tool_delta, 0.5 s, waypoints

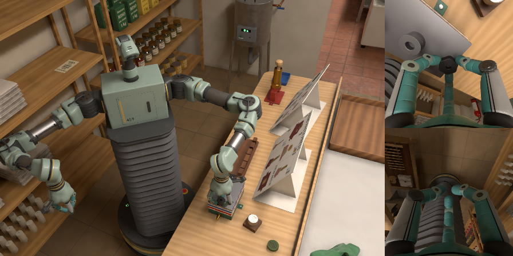R -552 1096 765, 0 100 0, -66 0 75, 14, tips 0 -15 147, 13 8 147, -13 8 146. L 61 1175 840, 0 100 0, 65 0 -76, 31, tips 0 22 146, 21 -13 146, -21 -12 146. Base. Camera 1278, -4 67 74, 100 5 0

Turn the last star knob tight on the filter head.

R501500501500500500499t500501499i499500499m501500500 L500500500499500653486t500483492i481515490m522510489 B500500500
